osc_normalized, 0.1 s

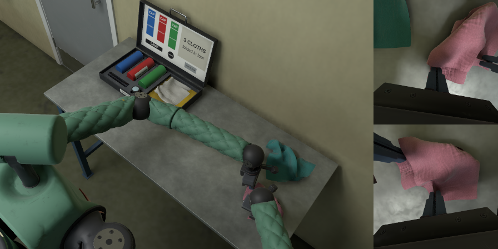R 603 -448 19, 22 4 -97, 19 -98 0, 3. L 696 -371 18, 5 -17 -98, -97 -26 0, 2. Base. Camera -34 -569 1317, 49 37 -79, 64 -77 3

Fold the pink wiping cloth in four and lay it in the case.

[0.001, -0.001, 0.085, 0.000, 0.000, 0.000, 0.94, 0.002, 0.002, 0.079, 0.000, 0.000, 0.000, 0.94, 0.000, 0.000, 0.000]
